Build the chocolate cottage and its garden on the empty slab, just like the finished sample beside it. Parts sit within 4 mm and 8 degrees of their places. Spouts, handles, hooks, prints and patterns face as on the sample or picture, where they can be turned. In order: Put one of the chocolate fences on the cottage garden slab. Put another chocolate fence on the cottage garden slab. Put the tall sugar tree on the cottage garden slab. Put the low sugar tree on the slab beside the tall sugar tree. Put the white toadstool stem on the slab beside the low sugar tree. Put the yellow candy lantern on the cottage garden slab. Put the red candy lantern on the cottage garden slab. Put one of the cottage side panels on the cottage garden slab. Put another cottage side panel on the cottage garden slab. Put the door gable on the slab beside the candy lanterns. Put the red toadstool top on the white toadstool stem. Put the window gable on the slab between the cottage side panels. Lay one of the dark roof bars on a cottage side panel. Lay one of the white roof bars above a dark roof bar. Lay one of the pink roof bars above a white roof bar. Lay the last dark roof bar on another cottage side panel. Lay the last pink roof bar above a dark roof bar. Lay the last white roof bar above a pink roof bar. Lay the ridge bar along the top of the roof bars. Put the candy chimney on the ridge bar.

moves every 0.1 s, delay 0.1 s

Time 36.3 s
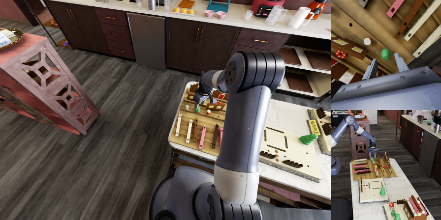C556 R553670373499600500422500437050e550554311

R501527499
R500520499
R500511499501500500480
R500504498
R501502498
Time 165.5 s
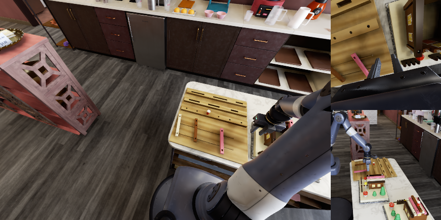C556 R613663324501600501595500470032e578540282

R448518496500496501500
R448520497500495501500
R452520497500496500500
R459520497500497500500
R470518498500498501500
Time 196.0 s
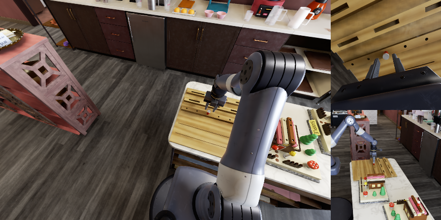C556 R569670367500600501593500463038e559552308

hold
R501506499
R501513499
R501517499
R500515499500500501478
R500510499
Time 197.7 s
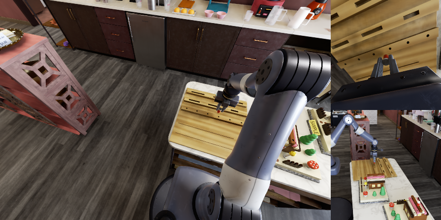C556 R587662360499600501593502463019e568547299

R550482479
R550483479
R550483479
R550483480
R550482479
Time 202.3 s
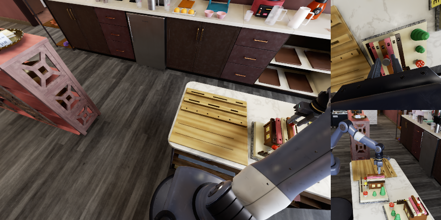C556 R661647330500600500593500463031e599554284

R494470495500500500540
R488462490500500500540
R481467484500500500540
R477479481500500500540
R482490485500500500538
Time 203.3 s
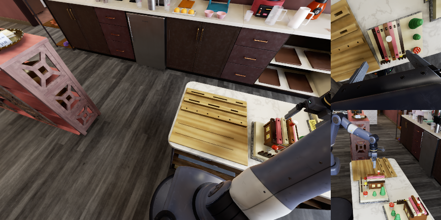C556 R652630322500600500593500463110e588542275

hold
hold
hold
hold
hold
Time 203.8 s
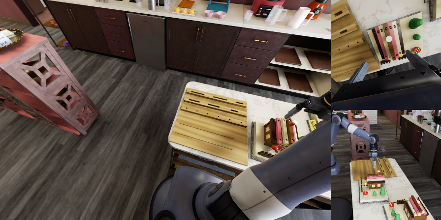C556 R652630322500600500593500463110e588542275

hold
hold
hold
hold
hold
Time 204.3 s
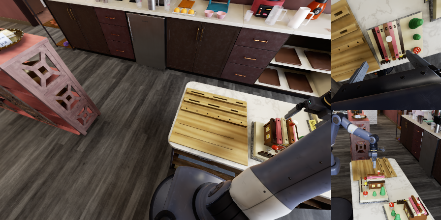C556 R652630322500600500593500463110e588542275

done
